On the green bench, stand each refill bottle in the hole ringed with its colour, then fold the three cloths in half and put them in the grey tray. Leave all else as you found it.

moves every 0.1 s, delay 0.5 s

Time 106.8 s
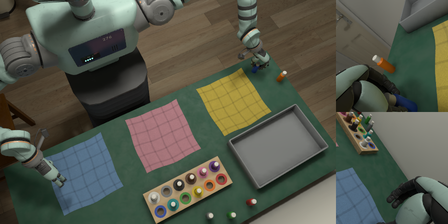C569 R408746287499600500567500426036t513515604i518564605m503564605e325717331 L606777415500600500405500531020t513480605i517448606m504447605e559670452

hold
hold
L499493501
L499487501
L499479500
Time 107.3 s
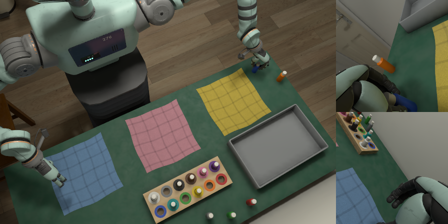C569 R408746287499600500567500426036t513515604i518564605m503564605e325717331 L606777415500600500405500531018t513478605i518448606m504447605e559670452

L499471500
L499464501
L497462499
L492465491500502500500
L487470483500504500500m500503499e488482502
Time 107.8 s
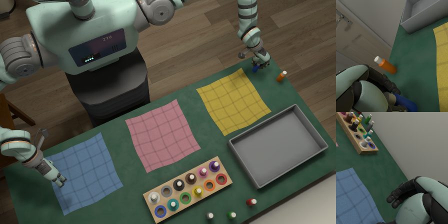C569 R408746287499600500567500426036t513515604i518564605m503564605e325717331 L606774415500600500405500531018t513478605i518448606m503447605e558668453

L480481472500506501500t501489497i499508497
L474491463499508501500t501488497i499509497m500504499
L470497459499510500500
L469498458500510500500
L470498458500510501500
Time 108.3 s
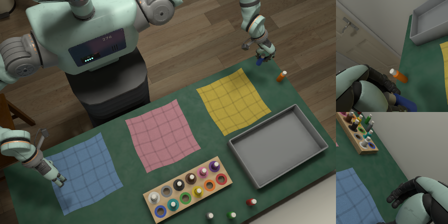C569 R408746287499600500567500426036t513515604i518564605m503564605e325717331 L604757413500600500405500532018t513478605i518448606m503447605e551655454

L470498458500510501500
L469499458500510500500
L469499458499510500500
L470499458499510501500
L470498458500511500500
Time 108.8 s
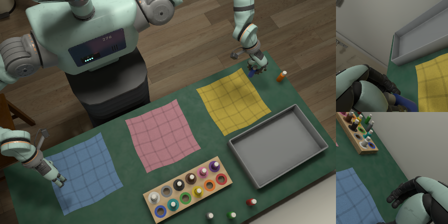C569 R408747287499600500567500426036t513515604i518564605m503564605e325717331 L590752393500600501411500546017t513478605i518449606m503447605e552655453

L469498458500511500500
L469499458499510501500
L470499458499510501500
L470499458500510500500
L469498458500510500500e506530459
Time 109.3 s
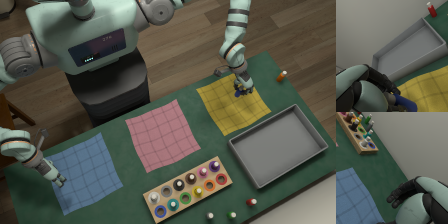C569 R408746287499600500567500426036t513515604i518564605m503564605e325717331 L574752370499600501422499562017t513478605i518449606m503447605e560669448

L469498458499510500500t501490497i499507497
L469498458499510500500t501489497i499508497m501504498
L470498458499510500500t501488497
L470499459499510500500
L470499459500510500500
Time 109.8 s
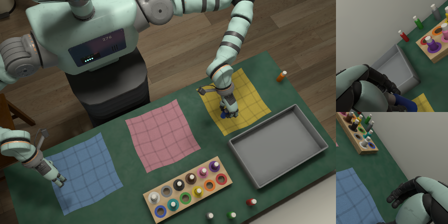C569 R408746287499600500567500426036t513515604i518564605m503564605e325717331 L557752346499600502436498576017t513478605i518449606m503447605e568690432

L470498458500510501500
L470499459499510501500
L470499459499510500500
L470498459499510500500
L470498459499510501500
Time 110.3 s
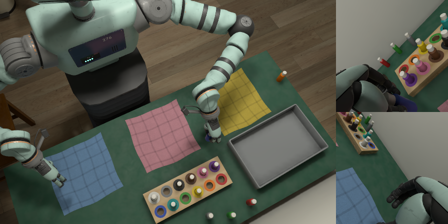C569 R408747287499600500567500425036t513515604i518564605m503564605e325717331 L541752322499600502451498587017t513478605i518449605m504448605e566703408

L471499458499510501500
L471499458499510500500
L471498459499510500500
L472498459499510500500
L472499459499509501500
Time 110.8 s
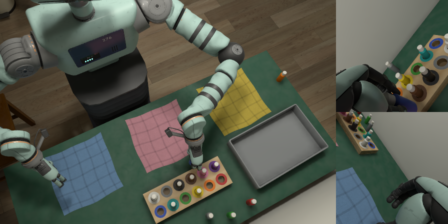C569 R408747287499600500567500425036t513515604i518564605m503564605e325717331 L524752299499600503469497595017t513478605i518449605m504448605e556709384

L474502462499509501500
L477505466498508500500
L484512475498505500500
L491519485
L497524493499501500500
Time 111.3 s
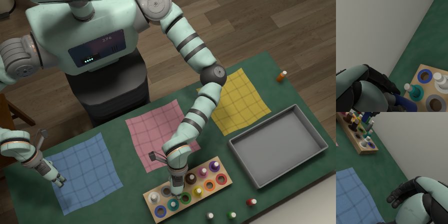C569 R408747287499600500567500425036t513515604i518564605m503564605e325717332 L507752275499600504488496599017t513478605i518449605m504448605e539709363

L501525498
L502520501
L501512502
L501505502
hold
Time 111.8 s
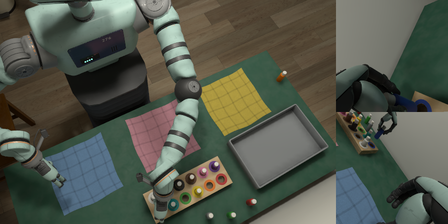C569 R408747287500600500567500426036t513515604i518564605m503564605e325717331 L495758259499600504500496600017t513478605i518449605m504448605e518709351

hold
hold
hold
hold
L501497503
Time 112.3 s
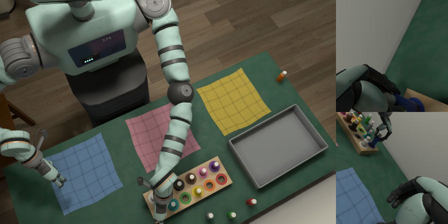C569 R408747287500600500567500426036t513515604i518564605m503564605e325717331 L495767258499600503501497600017t513478605i518449605m504448605e513712351

hold
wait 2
L500501502
L500503503499500499500
L500506503
L501508502
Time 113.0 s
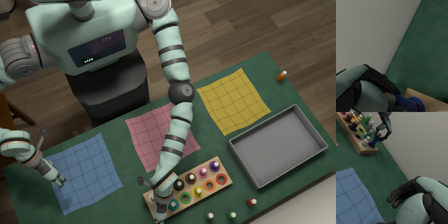C569 R408747287500600500567500426036t513515604i518564605m503564605e325717331 L496767258499600503501497600017t513478605i518449605m504448605e514712351

L501508502
L500507502
L500507502
L500506502
hold
hold
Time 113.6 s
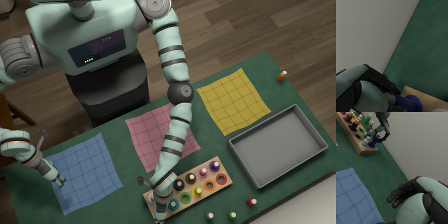C569 R408747287500600500567500426036t513515604i518564605m503564605e325717331 L496771258500600502501498600017t513478605i518449605m504448605e513714351

hold
Lt501494499i500504499m500502499
Lt499500500i500501500m500501500
Lt500501500i500499500m500499500
Lt500501500i500498500m500498500
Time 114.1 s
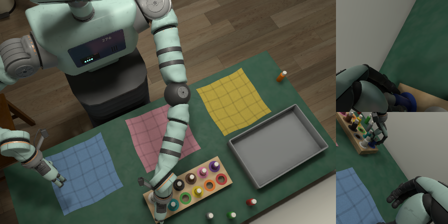C569 R408747287500600500567500426036t513515604i518564605m503564605e325717331 L496775258500600502501498600017t513478605i518449605m504448605e510715351

Lt500502500i500497500m500497500
Lt500502500i500497500m500497500
Lt500507500i500490500m500491500
Lt500505500
Lt500503500
hold
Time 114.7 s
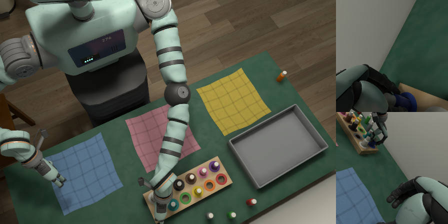C569 R408747287500600500567500426036t513515604i518564605m503564605e325717331 L496775258500600502501498600021t513480605i518447606m504446605e510715351

hold
hold
hold
hold
L500493502
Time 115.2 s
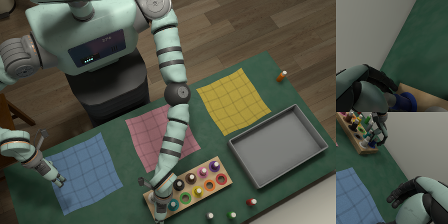C569 R408747287500600500567500426036t513515604i518564605m503564605e325717331 L496775258500600502501498600036t512486605i518437606m504437605e511715351

L500487502
L500478502
L501471503e512487499
L503466505
L506467508500499500500
L516475518500496500500
L526485529500493501500
L533493536500492501500
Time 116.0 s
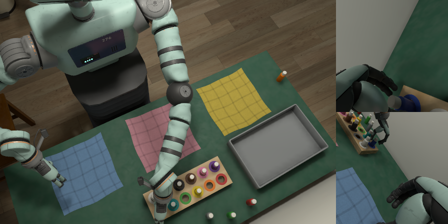C569 R408747287500600500567500426036t513515604i518564605m503564605e325717331 L495770258500600502501498600037t512486605i518437606m504437605e513714352

L536498539500491500500
L537499540501490500500
L536500540501490500500e535499533
L536500540500490500500
L537500540501490500500
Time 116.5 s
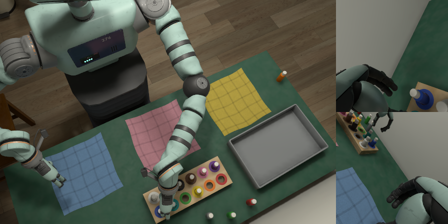C569 R408747287500600500567500426036t513515604i518564605m503564605e325717332 L502756265500600502495498600037t512486605i518437606m504437605e529710357

L538500540501491500500
L537500540500491501500t500501500i500498500m500498500
L537500540500490501500t500504500i500495500m500495500
L538500540501490500500
L537500539501490500500
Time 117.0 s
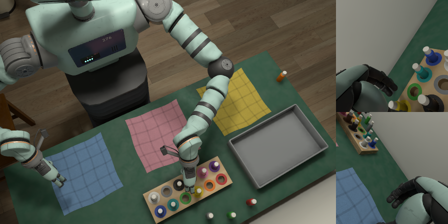C569 R408747287500600500567500426036t513515604i518564605m503564605e325717332 L522756286500600501477499597037t512486605i518437606m504437605e550711376

L536500539501490500500
L536499539500490500500
L537499539500490500500
L536499539500491499500
L536499539501491499500
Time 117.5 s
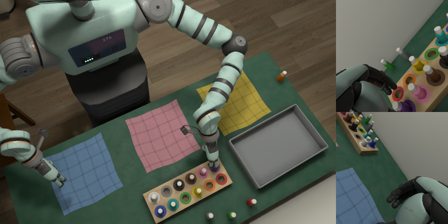C569 R408747287500600500567500426036t513515604i518564605m503564605e325717332 L542756307500600501460499592043t512488605i518433606m504433605e562708397

L536499539501490500500
L536500539500490500500
L535499539500490500500
L535499539500490500500
L536499539500490500500
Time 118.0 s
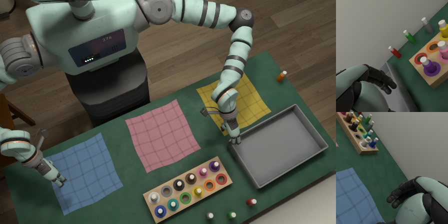C569 R408747287500600500567500426036t513515604i518564605m503564605e325717332 L562756328500600500444500583045t512489605i518432606m504432605e568701420

L536499539500490500500
L535499539500490499500
L535499539500491499500
L536498538500491500500
L536499538500490500500
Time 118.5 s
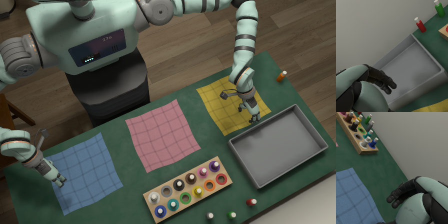C569 R408746287500600500567500426036t513515604i518564605m503564605e325717331 L582757350499600500429499571045t512489605i518432606m504432605e567689437

L535499539500490499500
L535499539500490499500
L535499539501490500500
L535498539501491500500
L534499537500491499500
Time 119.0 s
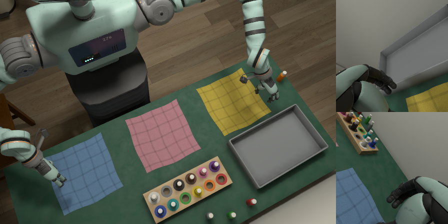C569 R408746287500600500567500426036t513515604i518564605m503564605e325717331 L602757371499600500418500557045t512489605i518432606m504432605e563677446

L531500534500491499500
L524507527500493500500
L516514518500496500500
L508514509
L502511504
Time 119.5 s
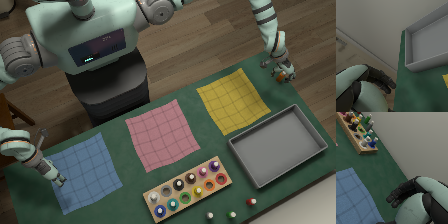C569 R408746287499600500567500426036t513515604i518564605m503564605e325717331 L622757392499600500409499541045t512489605i518432606m504432605e561672449

hold
hold
L499498500
hold
L499499500
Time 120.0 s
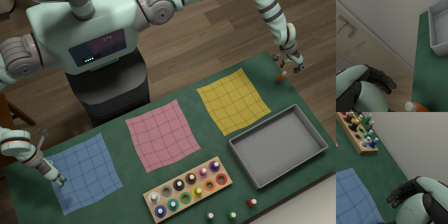C569 R408746287499600500567500426036t513515604i518564605m503564605e325717331 L634762404499600499405499531045t512489605i518432606m504432605e562678449

L498502499500500499500
L498506499
L498512499
L498517499
L499518500e504513494
L500517501
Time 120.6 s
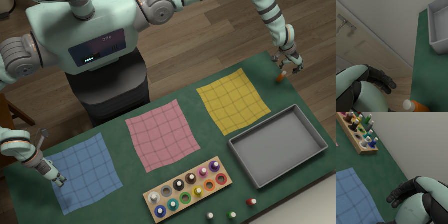C569 R408746287499600500567500426036t513515604i518564605m503564605e325717331 L634764404500600500405500531045t512489605i518432606m504432605e563679449

L499513500
L499509501
L499503501
hold
hold
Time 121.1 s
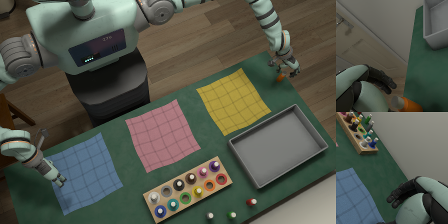C569 R408746287499600500567500426036t513515604i518564605m503564605e325717331 L633772404500600500405500531045t512489605i518432606m504432605e564685447

hold
L499499500
L498499499
L498498499
hold
hold
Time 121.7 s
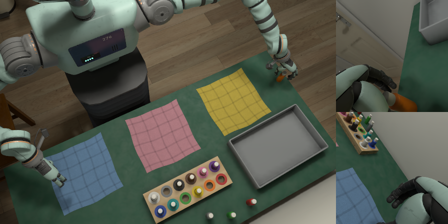C569 R408746287499600500567500426036t513515604i518564605m503564605e325717331 L633777404500600500405500531045t512489605i518432606m504432605e564688446

Lt500496500i499503500m500503500
Lt500494500i499505500m500505500
Li500505500
Lt500495500i500506500m500505500
Lt500495500i500506500m500505500
Lt500495500i500506500m500505500
Lt500495500i500506500m500505500
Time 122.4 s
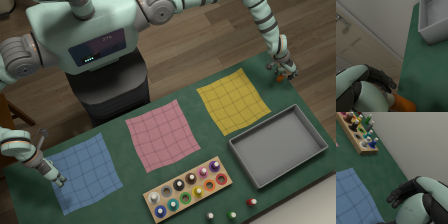C569 R408746287499600500567500426036t513515604i518564605m503564605e325717331 L633777403500600500405500531044t512489605i518432606m504432605e564688446

Lt500494500i500506500m500505500
Lt500494500i500506500m500505500
Lt500495500i500506500m500505500
Lt500497499i500502499m500501500
Lt501493498i500504498m500501499
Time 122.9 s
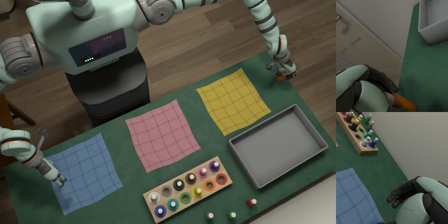C569 R408746287499600500567500426036t513515604i518564605m503564605e325717331 L633777403500600500405500531028t512481605i518441606m504440605e564688446

Lt501488496i500506497m500502498
Lt501487496i500507498m500504498
Lt501490497i499506498
Lt500493498i499505499m500504499
hold
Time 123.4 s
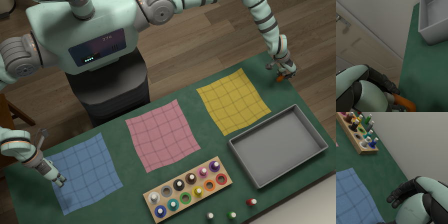C569 R408746287499600500567500426036t513515604i518564605m503564605e325717331 L633777403500600500405500531019t513477605i518447606m504445606e564688446

hold
L499493501i500504499
L499487501
L499479500
L499471500
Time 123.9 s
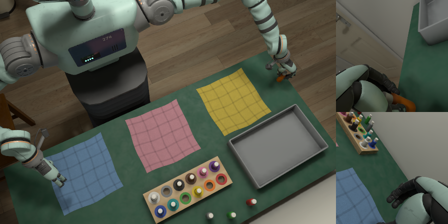C569 R408746287499600500567500426036t513515604i518564605m503564605e325717331 L633777403500600500405500531017t513475604i518448605m504444605e564688446

L499465500
L498463499
L494464494500501500500
L488468487501503500500
L480478476500506500500
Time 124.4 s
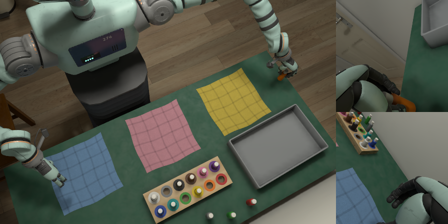C569 R408746287499600500567500426036t513515604i518564605m503564605e325717331 L633772403500600500405500531017t513476604i518448605m504444605e564685447

L473489466500510500500
L470495461500512500500
L469497460500512500500t501491497i499505498
L469499460500512500500t501489497i499506498m500505498
L469499460499513501500
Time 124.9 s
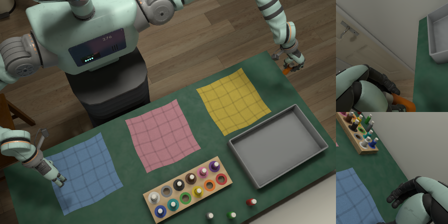C569 R408746287499600500567500426036t513515604i518564605m503564605e325717331 L631754400501600500406501533017t513476604i518448605m504444605e561672449

L469498460499513501500
L468498460500512500500
L468499460500512500500
L469499460500512500500
L469498460500512500500t501491498i500505499m500504499
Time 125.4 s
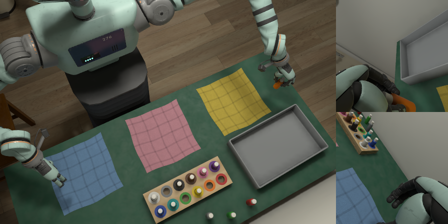C569 R408746287499600500567500426036t513515604i518564605m503564605e325717331 L615752379501600501415501552017t513475604i518448605m503444605e562673448

L468498460499513500500t500492498i500504499
L469498460499513500500
L469498460500512500500
L469498460500512500500
L469499460499512500500e502516468
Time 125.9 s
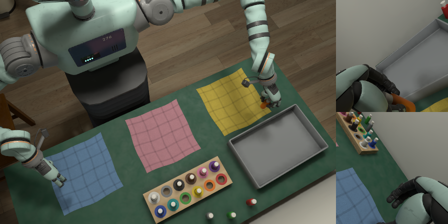C569 R408746287499600500567500426036t513515604i518564605m503564605e325717331 L598752357501600501429500570017t513475604i517448605m503444605e565682441

L469499461499512500500e500515466
L469498460500512500500
L469497461500512500500
L469499461499512500500
L469499461499512500500
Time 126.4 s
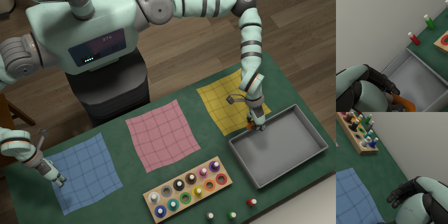C569 R408747287499600500567500426036t513515604i518564605m503564605e325717331 L582752334501600501448500585017t512475604i518448605m503444605e568694427

L469498461500512500500t501491498i500506498m501505498
L469498460500513500500t501489497
L470499461499512500500
L473502465499511500500
L476506470499510500500
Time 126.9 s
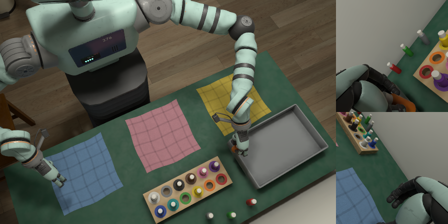C569 R408747287499600500567500426036t513515604i518564605m503564605e325717331 L565752312501600500469500595017t512475604i518448605m503444605e566702407

L483513479499506500500
L490520488
L495524496
L499524500t501491498i499504499
L500518501t501493498m500504498
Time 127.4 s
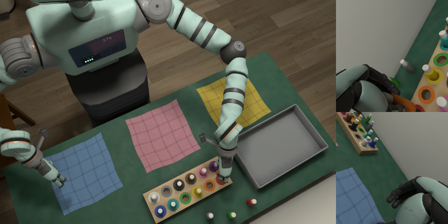C569 R408747287499600500567500426036t513515604i518564605m503564605e325717331 L548753290501600500491500600016t512475604i518449605m504444605e558707386

L500512502
L500505502
L500500501t500492498i500504499m500503499
hold
hold
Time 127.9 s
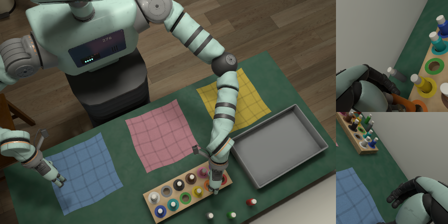C569 R408747287500600500567500426036t513515604i518564605m503564605e325717332 L543764283501600500497500600017t512475604i518449605m504444605e552713379

hold
hold
L501498502
hold
hold
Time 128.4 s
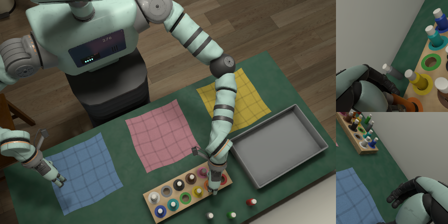C569 R408747287500600500567500426036t513515604i518564605m503564605e325717332 L543768283501600500497500600017t512476604i518448605m503445605e551715379

hold
L500501501
L500504501499500502500
L500506501
L501508502
L500509502
L499508501
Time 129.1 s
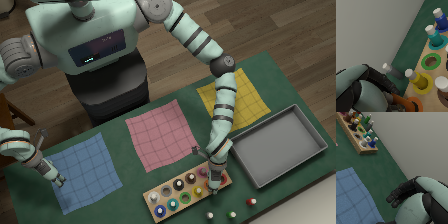C569 R408747287500600500567500426036t513515604i518564605m503564605e325717331 L543768283501600500496500600017t512476604i518448605m503445605e551715379

L500507501
L500506501
L500503501
hold
hold
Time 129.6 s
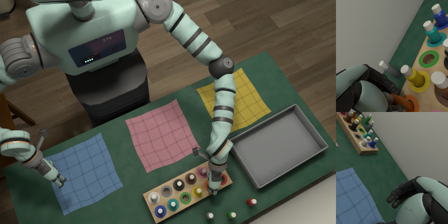C569 R408747287500600500567500426036t513515604i518564605m503564605e325717331 L543772283499600499496501600017t512476604i518448605m503445605e550718379

Lt501494499i499503499m500503499
Lt500498500i500501500m500501500
Lt500501500i500499500m500499500
Lt500501500m500498500
Lt500502500i500498500m500498500
Lt500502500i500497500m500497500
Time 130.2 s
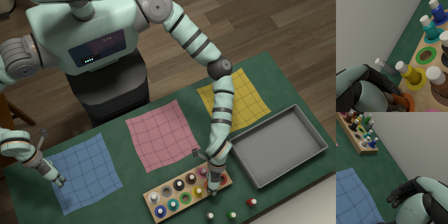C569 R408747287500600500567500426036t513515604i518564605m503564605e325717331 L543775283499600499496501600017t512476604i518448605m503445605e549719379

Lt500505500i500492500m500494500
Lt500506500i500490500m500494500
Lm500496500
Li500496500
hold
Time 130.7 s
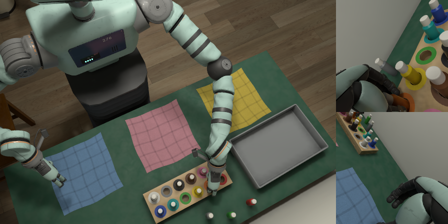C569 R408747287500600500567500426036t513515604i518564605m503564605e325717331 L543775283499600499496501600021t512478605i518447605m503443605e549719379

Lt501501500
hold
hold
hold
L500495502
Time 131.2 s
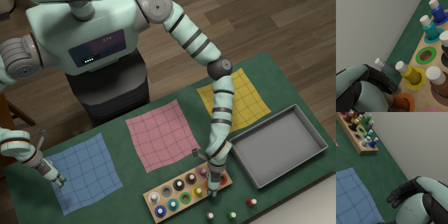C569 R408747287500600500567500426036t513515604i518564605m503564605e325717331 L543775283499600499496501600035t512484605i518437605m503436605e549719379

L500490502
L500482501
L500476501
L500471501
L501469501
L508471501501498500500
L514476501501495500500
L520486501500492500500e503488499
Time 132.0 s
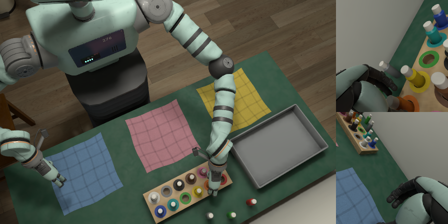C569 R408747287500600500567500426036t513515604i518564605m503564605e325717331 L543770283500600499496501600036t513485605i518437605m503436605e550718379

L522494501500490500500
L518498501501491500500
L511499501501494500500
L505499501
hold
